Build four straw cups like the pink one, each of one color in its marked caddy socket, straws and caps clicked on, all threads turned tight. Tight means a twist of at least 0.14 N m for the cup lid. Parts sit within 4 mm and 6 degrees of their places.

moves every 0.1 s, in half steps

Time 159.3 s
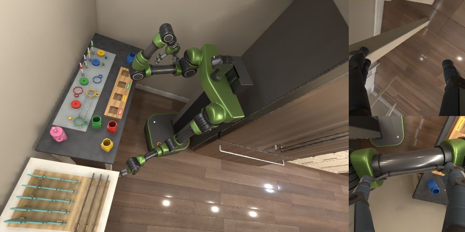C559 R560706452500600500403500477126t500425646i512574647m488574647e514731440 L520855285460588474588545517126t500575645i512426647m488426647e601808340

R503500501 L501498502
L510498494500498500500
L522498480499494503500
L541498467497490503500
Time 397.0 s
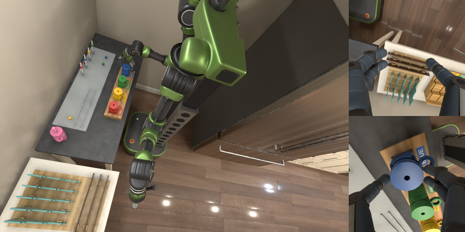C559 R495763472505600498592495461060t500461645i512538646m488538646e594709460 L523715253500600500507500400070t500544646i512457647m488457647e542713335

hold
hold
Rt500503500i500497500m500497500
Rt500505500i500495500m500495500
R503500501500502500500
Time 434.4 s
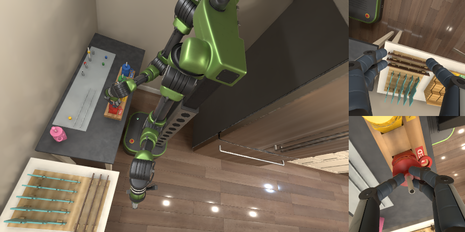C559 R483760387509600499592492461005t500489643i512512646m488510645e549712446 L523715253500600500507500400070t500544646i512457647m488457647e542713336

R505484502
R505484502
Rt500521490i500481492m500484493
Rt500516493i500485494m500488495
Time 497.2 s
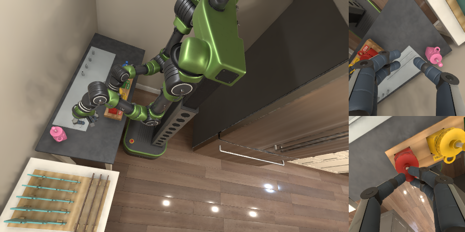C559 R483749386503600505548494588004t500490644i512511646m488512646e553713453 L459715334500600500415500448022t500521645i512481646m488481647e539714352

hold
Rt500517492i500485494m500485494
R503502503t500506497i500495498m500495498
R503500503t500499500i500501500m500501500
Rt500498500i500502500m500502500
R503498503t500498500i500503500m500503500
R503494501t500497500i500504500m500504500
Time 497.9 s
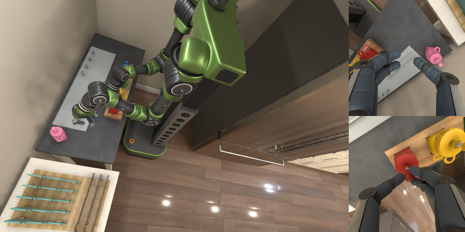C559 R483749386503600505548494588010t500487644i512514646m488515646e553714453 L458715334500600500415500448022t500521645i512481646m488481647e539714352

R503474503t500486501i500514500m500513500
R503450507t500476501i500522500m500521500
R502420532501504502500t500478501i500521500m500520500
R503406561500510500500
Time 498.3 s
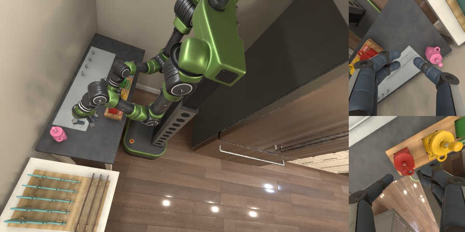C559 R483742388503600505548494587048t500467645i512532647m488532647e552713453 L458715334500600500415500448022t500521645i512481646m488481647e539714352

R504418602498520501500i500506500
R506444633498526501500
R505472653498528501500
R506488661500528500500
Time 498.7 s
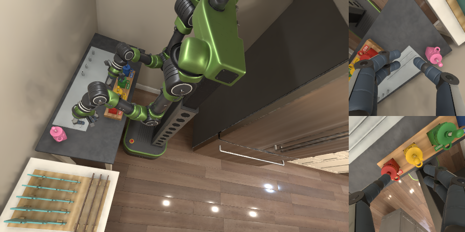C559 R483730408503600503560496580059t500461645i512538646m488538646e558714459 L458715334500600500415500448022t500521645i512481646m488481647e539714352

R504498662501530502500
R506500661501530502500
R505500659501530502500
R506500661501530502500
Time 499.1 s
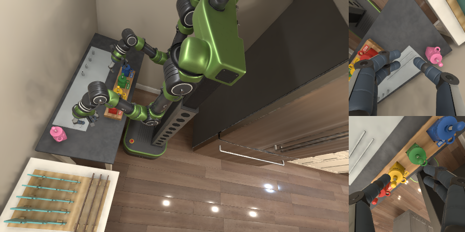C559 R484730440502600501575497566059t500461645i512538647m488538646e570714464 L459715334500600500415500448022t500521645i512481646m488481647e539714352

R504502662501530502500
R504502662501530502500
R504502662501530502500
R504498662501530502500
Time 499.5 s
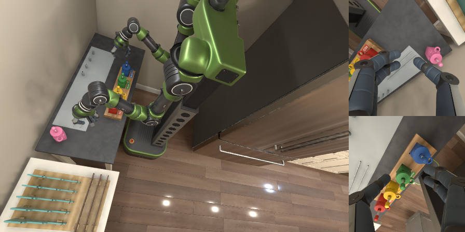C559 R484730469501600500586499551059t500461645i512538647m488538646e573714460 L459715334500600500415500448022t500521645i512481646m488481647e539714352

R503490660503530501500
R504476656503530501500
R503452643501526502500
R504434623501522502500
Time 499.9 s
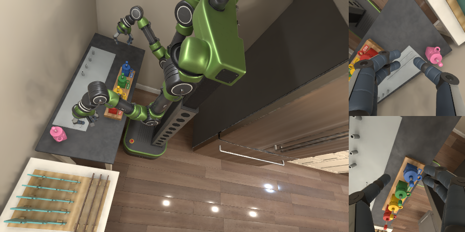C559 R484724495500600499593500536059t500461645i512538647m488538646e564714462 L458715334500600500415500448022t500521645i512481646m488481647e539714352

R503430595503518501500
R503438568502512499500
R504460537502508499500
hold
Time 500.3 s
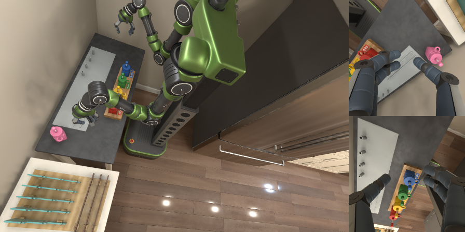C559 R485715507500600500596500529059t500461645i512538647m488538646e554714470 L458715334500600500415500448022t500521645i512481646m488481647e539714352

hold
hold
hold
hold
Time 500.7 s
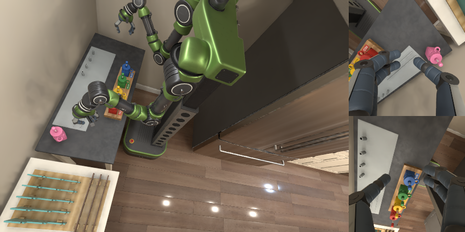C559 R485715507500600500596500528059t500461645i512538647m488538646e554714470 L459715334500600500415500448022t500521645i512481646m488481647e539714352

hold
hold
hold
hold
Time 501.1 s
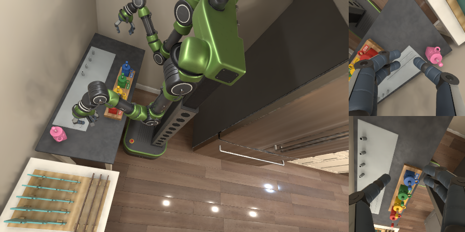C559 R485715507500600500596500529059t500461645i512538647m488538646e554714470 L458715334500600500415500448022t500521645i512481646m488481647e539714352

hold
hold
hold
hold
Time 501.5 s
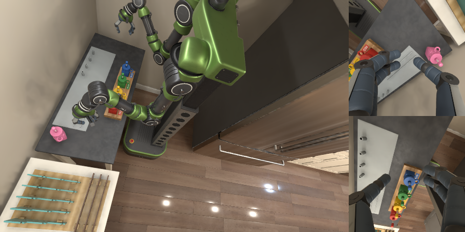C559 R485715507500600500596500529059t500461645i512538647m488538646e554714470 L459715334500600500415500448022t500521645i512481646m488481647e539714352

done
